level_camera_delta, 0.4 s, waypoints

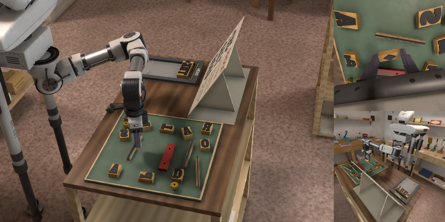R -161 1141 1310, 1 100 -1, -10 1 100, 49. Base. Camera 1226, -3 61 79, 100 5 0

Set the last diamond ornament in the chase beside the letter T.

R545501631501463501491 B500500500
